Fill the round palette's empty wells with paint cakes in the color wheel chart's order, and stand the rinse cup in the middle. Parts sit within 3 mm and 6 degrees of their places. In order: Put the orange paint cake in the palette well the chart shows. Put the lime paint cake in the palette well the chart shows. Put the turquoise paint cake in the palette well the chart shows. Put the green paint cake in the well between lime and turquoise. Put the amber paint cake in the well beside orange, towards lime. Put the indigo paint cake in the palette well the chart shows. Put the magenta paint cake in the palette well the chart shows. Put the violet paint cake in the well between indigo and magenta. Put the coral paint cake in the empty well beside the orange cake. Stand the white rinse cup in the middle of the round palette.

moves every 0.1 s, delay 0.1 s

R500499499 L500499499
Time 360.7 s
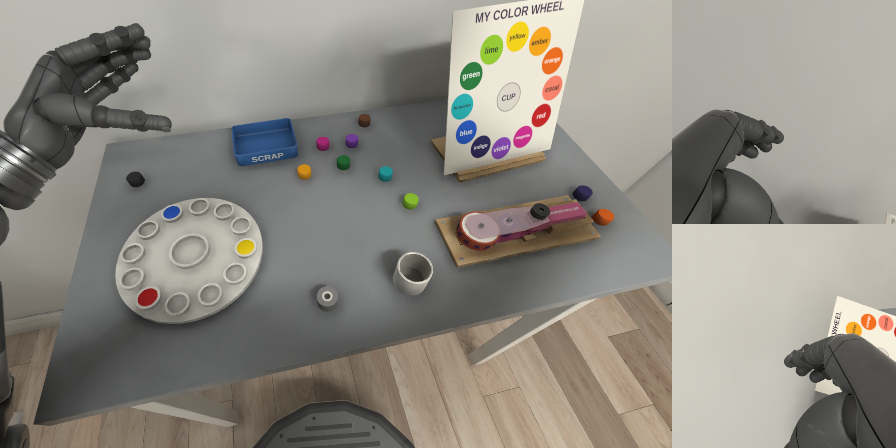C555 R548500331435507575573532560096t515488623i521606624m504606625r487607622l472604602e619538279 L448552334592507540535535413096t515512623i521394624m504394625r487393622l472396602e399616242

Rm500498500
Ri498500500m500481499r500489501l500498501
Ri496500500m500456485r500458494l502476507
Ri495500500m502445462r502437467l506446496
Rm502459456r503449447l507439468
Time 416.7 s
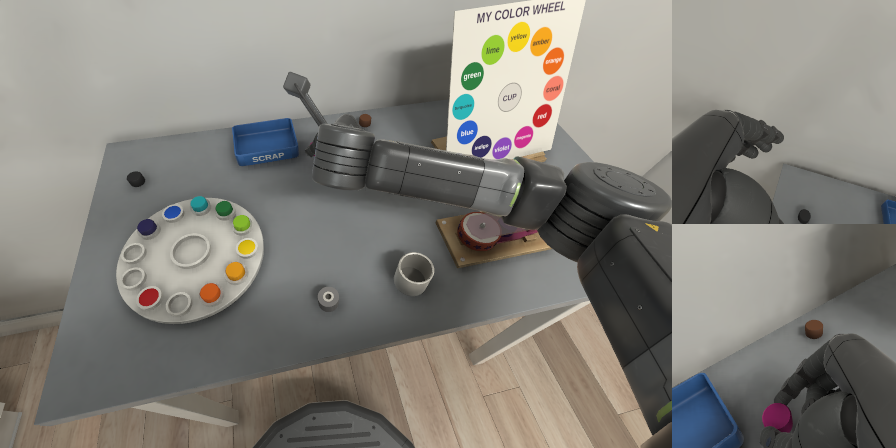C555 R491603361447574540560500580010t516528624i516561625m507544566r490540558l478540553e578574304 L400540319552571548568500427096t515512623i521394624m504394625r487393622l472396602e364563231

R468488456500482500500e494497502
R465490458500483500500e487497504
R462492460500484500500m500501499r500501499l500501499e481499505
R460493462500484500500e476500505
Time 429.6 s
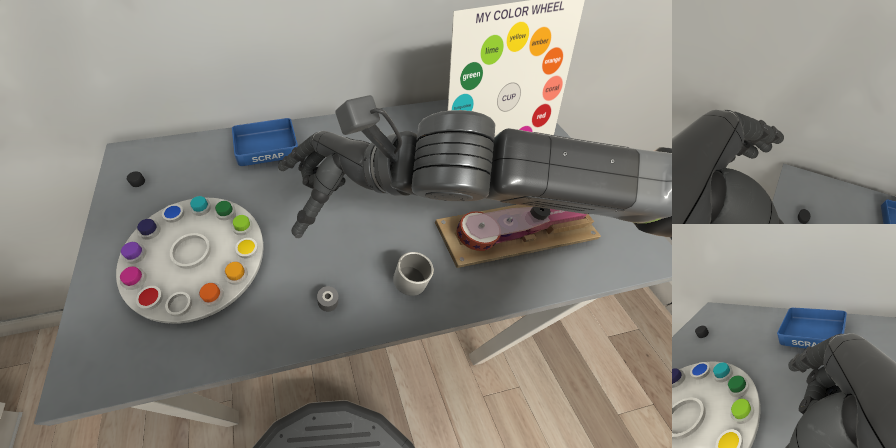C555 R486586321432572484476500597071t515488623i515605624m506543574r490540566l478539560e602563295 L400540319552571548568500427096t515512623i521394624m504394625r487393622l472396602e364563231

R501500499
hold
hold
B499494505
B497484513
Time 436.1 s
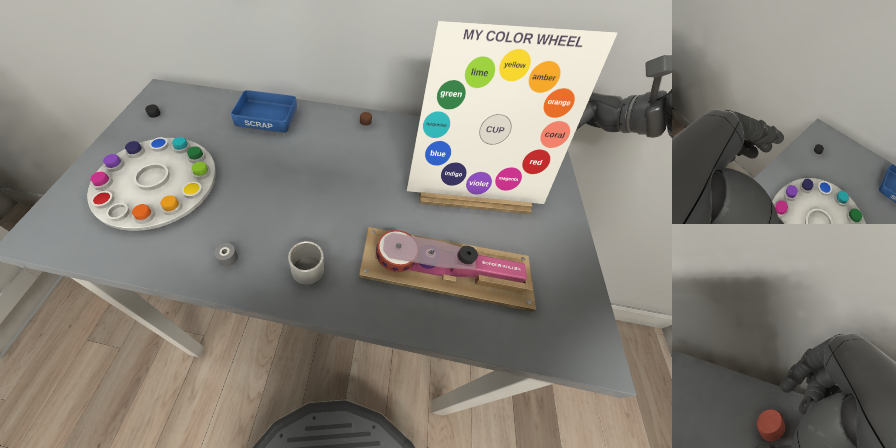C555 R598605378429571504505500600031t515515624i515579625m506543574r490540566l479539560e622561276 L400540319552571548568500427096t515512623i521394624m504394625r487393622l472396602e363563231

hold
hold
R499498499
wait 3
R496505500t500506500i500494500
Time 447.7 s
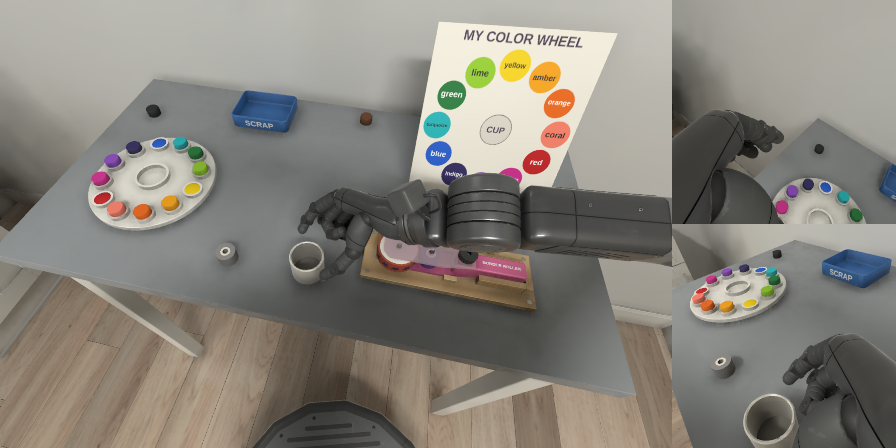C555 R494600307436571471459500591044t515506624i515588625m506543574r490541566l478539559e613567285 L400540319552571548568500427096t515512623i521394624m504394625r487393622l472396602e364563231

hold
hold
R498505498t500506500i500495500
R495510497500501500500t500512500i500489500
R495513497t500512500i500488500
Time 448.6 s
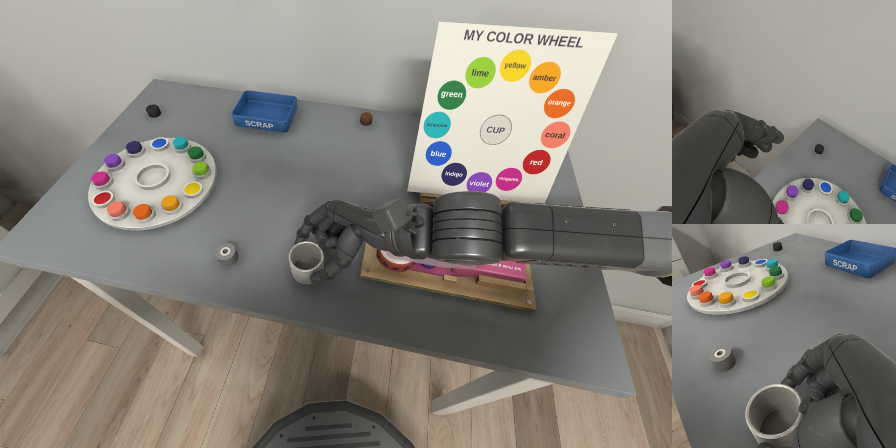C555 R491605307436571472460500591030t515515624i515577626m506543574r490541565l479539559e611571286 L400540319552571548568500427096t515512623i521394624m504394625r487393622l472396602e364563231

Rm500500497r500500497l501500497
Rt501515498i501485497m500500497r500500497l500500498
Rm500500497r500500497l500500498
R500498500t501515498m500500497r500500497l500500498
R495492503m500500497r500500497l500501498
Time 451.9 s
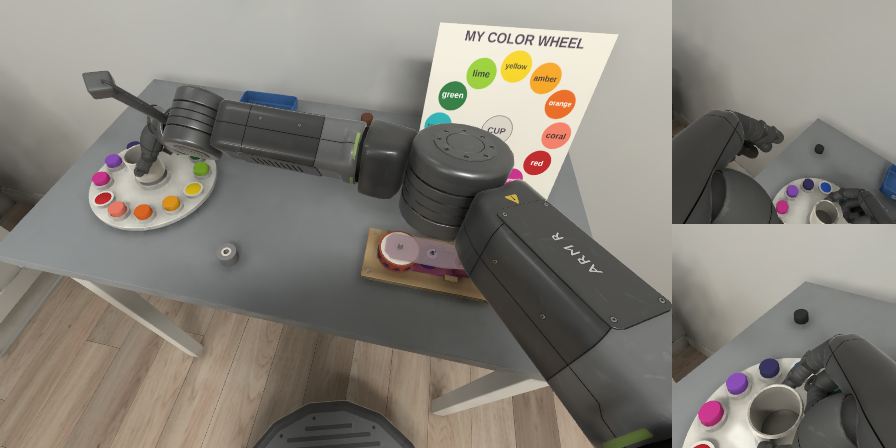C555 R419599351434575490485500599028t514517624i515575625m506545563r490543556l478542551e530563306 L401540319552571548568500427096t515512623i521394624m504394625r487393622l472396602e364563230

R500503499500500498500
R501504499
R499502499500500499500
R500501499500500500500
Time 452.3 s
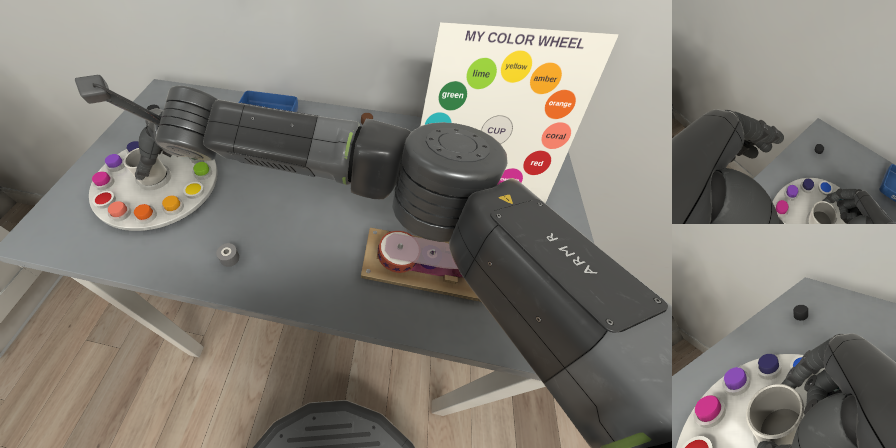C555 R419601351436576490485500599028t514517624i515575625m506545563r490543556l478542551e529563305 L401540319552571548568500427096t515512623i521394624m504394625r487393622l472396602e364563230

R501501499500500503500
R504502499500500506500
R505502500499500507500
R504502500499500505500
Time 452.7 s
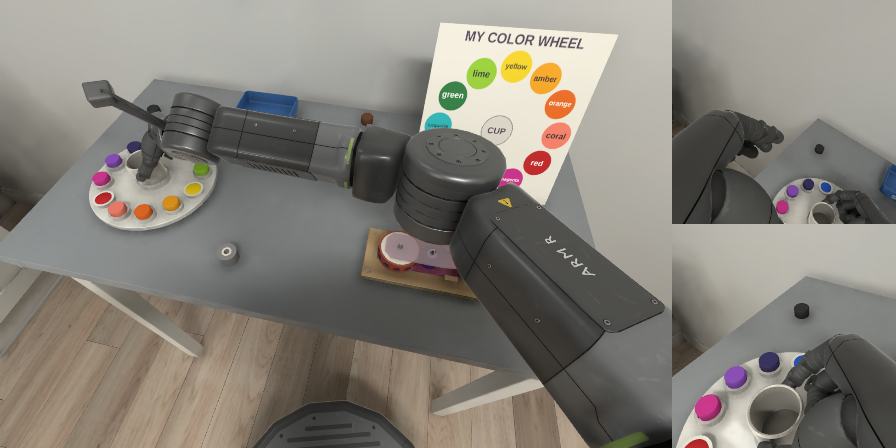C555 R419602351434574490485500599028t514517624i515575625m506545563r490543556l478542551e530565305 L401540319552571548568500427096t515512623i521394624m504394625r487393622l472396602e364563231

hold
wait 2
Rt501514498i501487498
Rt501506499i501494499
R501500499500499500500t500499500i500501500
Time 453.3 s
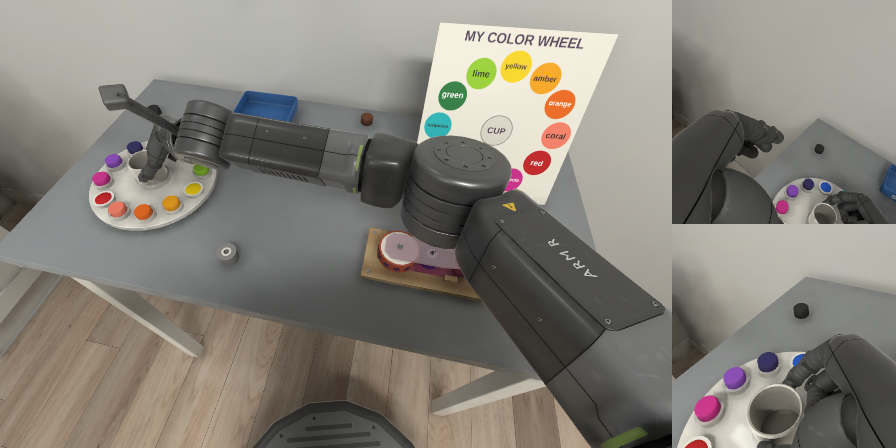C555 R420602351430571489485500599028t515517624i515576625m506545563r490543556l478542551e532567306 L401540319552571548568500427096t515512623i521394624m504394625r487393622l472396602e364563231

hold
R501499499t500498500i500501500
R501497499t500498500i500502500
R505491500t500496500i500504500
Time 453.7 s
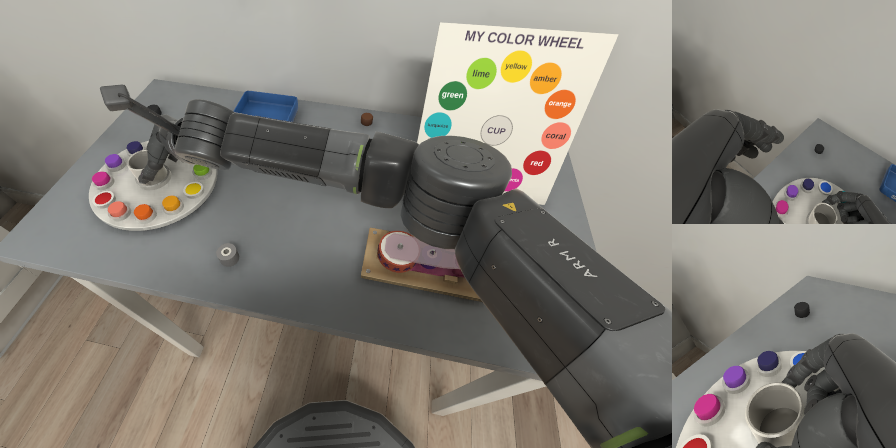C555 R420603351431571488484500599032t515515624i515578625m506545563r490543556l478542551e532567306 L401540319552571548568500427096t515512623i521394624m504394625r487393622l472396602e364563230

R511484501t500491500i500510500m500499505r500500503l500499501
R522479502t500487500i500514500m500499506r500499504l501498505e521488508
R532476503t500484500i500516500m500500506r500498507l500499504e531487509
R539475505t500483500i500514500m500500506r500499504l500499503e537487509
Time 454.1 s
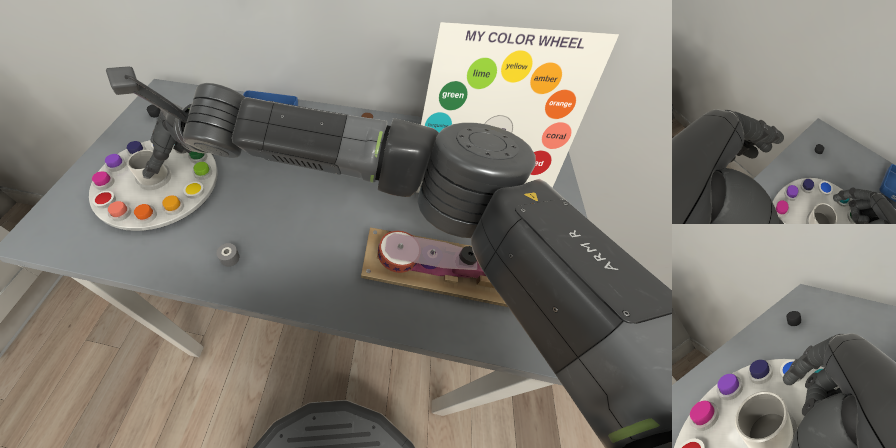C555 R426596352430571489484500599048t515504624i515590626m506544568r490542559l478540554e537564307 L401540319552571548568500427096t515512623i521394624m504394625r487393622l472396602e364563230

R540473506t500486499i500513498m500500505r500501503l500500502e537487507
R539473505500500500500m500499504r500500502e535487505
R537474505r500500502l501500502e533487502
R529483503e525491500
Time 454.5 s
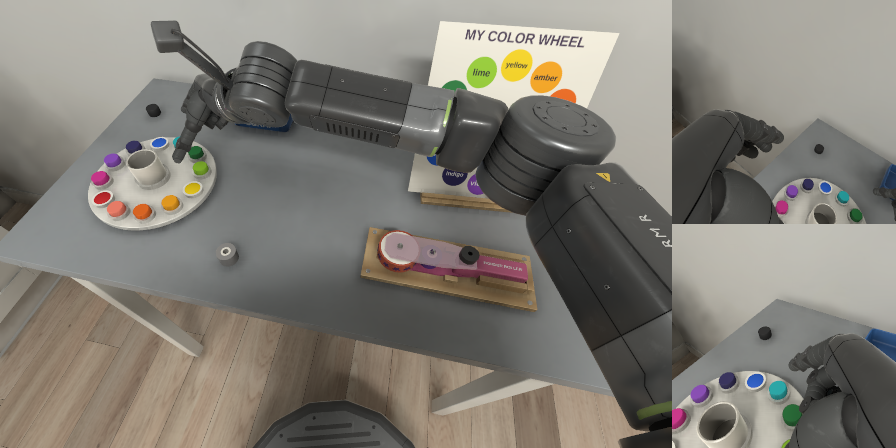C555 R442586354430571489484500599071t515488623i515605624m506544573r490541564l478540557e553559310 L401540319552571548568500427096t515512623i521394624m504394625r487393622l472396602e364562230

R522490502r500500502l500500502e518495500
R512496501r500499501
Rr500499501l500500501
hold
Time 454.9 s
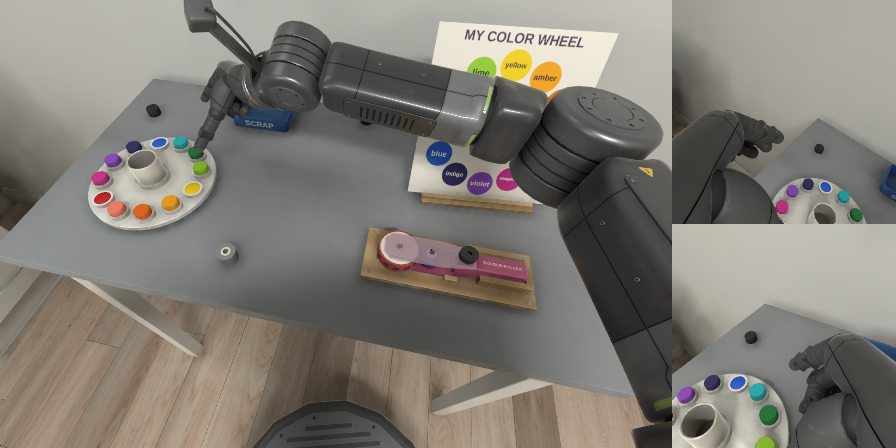C555 R449582356430571489484500599072t515488623i515606624m506543574r490540566l478540559e562556310 L401540319552571548568500427096t515512623i521394624m504394625r487393622l472396602e364563230

hold
hold
hold
hold
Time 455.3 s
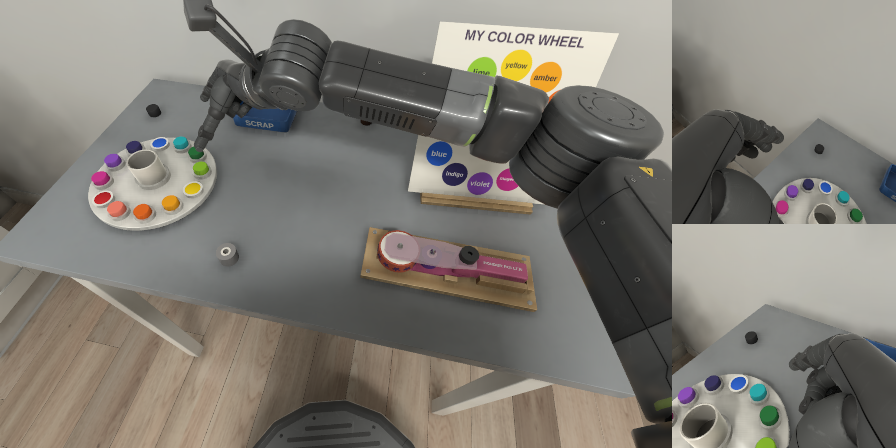C555 R449582356430571489484500599072t515488623i515606624m506543574r490540566l478540559e562556310 L401540319552571548568500427096t515512623i521394624m504394625r487393622l472396602e364563230

hold
hold
hold
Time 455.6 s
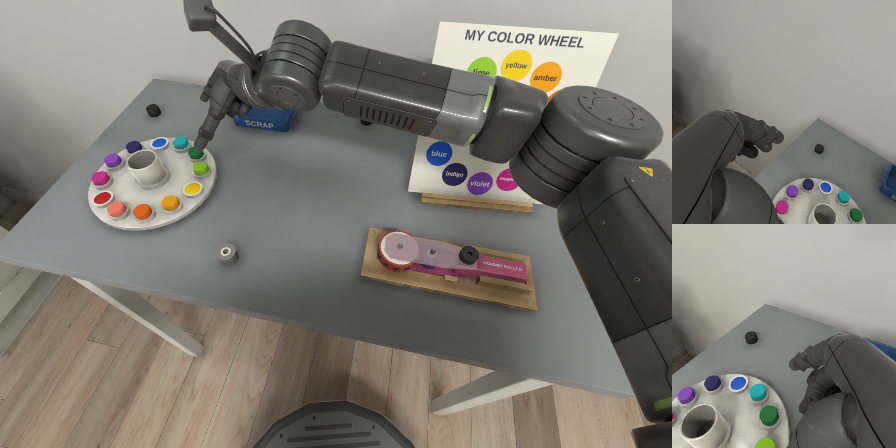C555 R449582356430571489484500599072t515488623i515606624m506543574r490540566l478540559e562556310 L401540319552571548568500427096t515512623i521394624m504394625r487393622l472396602e364563230

hold
hold
hold
R501499499
done
